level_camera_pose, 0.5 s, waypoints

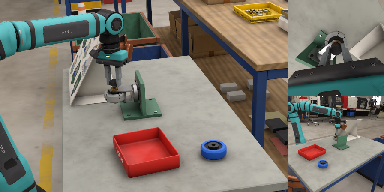R -148 637 1644, 0 100 0, -88 0 47, 31. Camera 763, -2 39 92, 100 6 0
R463659661500600500412500547031

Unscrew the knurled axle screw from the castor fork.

R463660661500600500411500546044
